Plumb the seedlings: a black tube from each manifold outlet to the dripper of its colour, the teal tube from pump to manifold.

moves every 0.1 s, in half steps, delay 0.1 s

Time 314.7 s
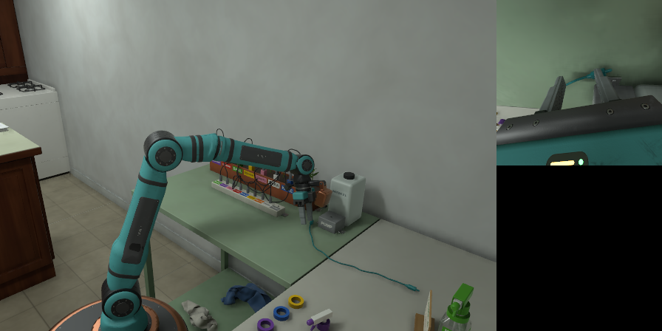C522 R562701593513595472556516581049

R492502510
R496490505
R498472501
R497452499
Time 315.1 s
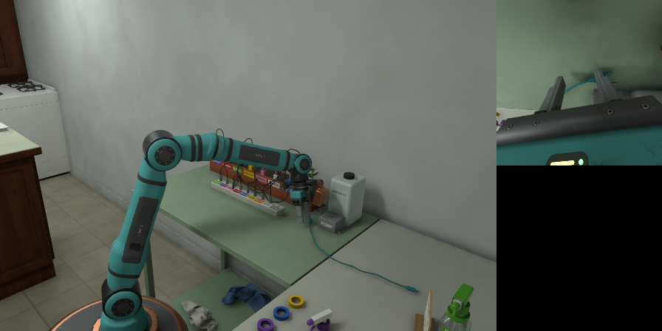C522 R561701595513595472556517581050

R496444498
R496452498
R497470499
hold
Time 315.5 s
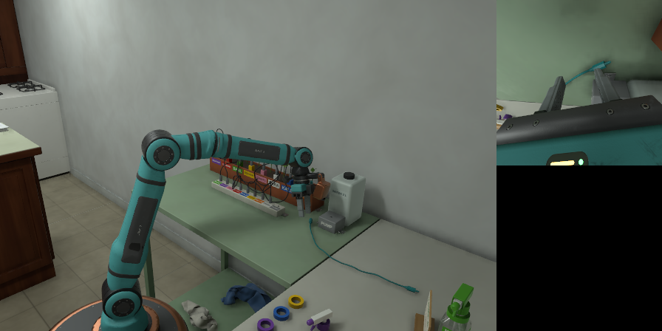C522 R561693595512595472555517581050

hold
hold
R501496502504506502500
R502496503509516506500
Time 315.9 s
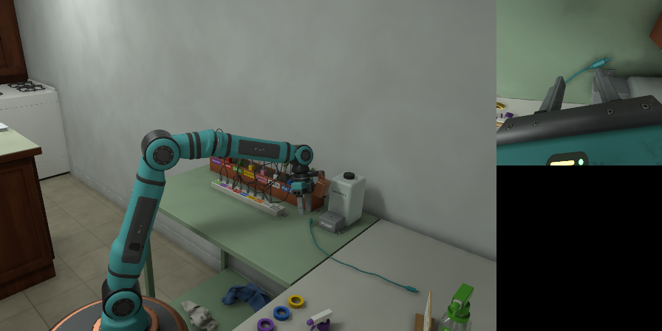C522 R561692595512595472555517581050

R506496505516530509500
R508496507523540511497
R508494507530550512500
R508494509535558511492
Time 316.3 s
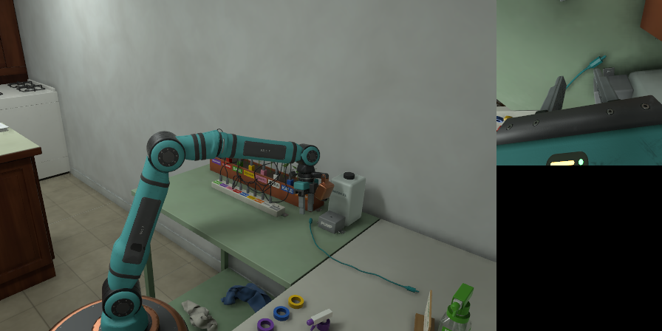C522 R562691596502598481569512571047

R507494507537562510500
R508494509539562505491
R507494507541560503500
R509494509541560499492
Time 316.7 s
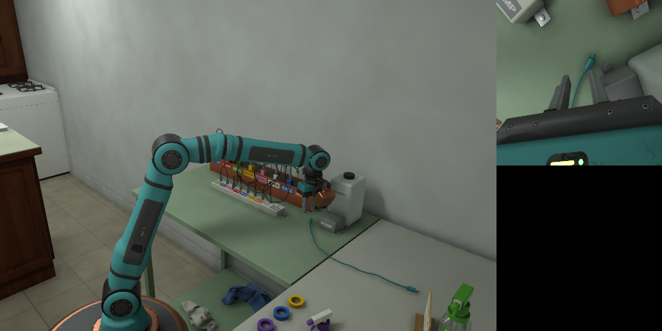C522 R564691598494600506591503541031

R509492510541560495500
R510492509540560491496
R508494510537554487500
R509494507531546487500
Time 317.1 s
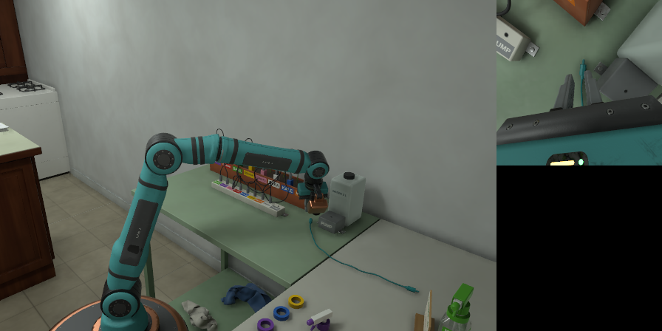C522 R566690599504595532600494504019

R506494506522534488500
R504494506515524491500
R502496502
hold
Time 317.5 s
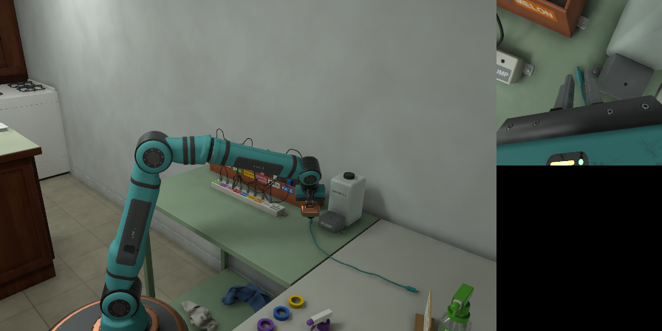C522 R568690600518589542598489482019

hold
hold
hold
R496520501
R496542501
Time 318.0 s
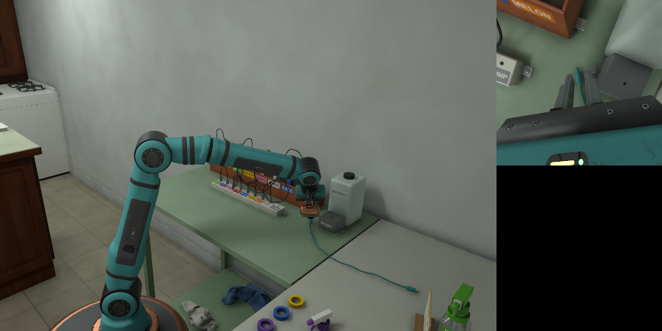C522 R568690600519589542598488482019

R498558500
R498554500
R498544498
R498530500
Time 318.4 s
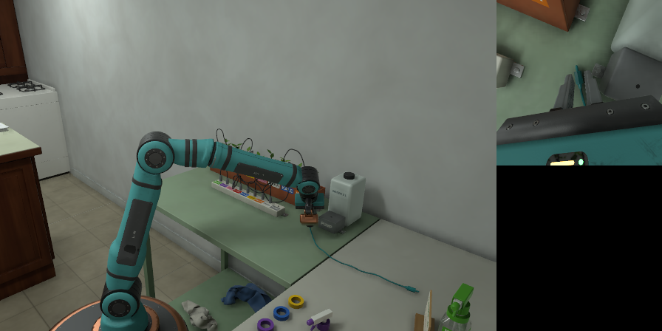C522 R568700600519589543598488482019

R498516498
R496506501
hold
R498498500
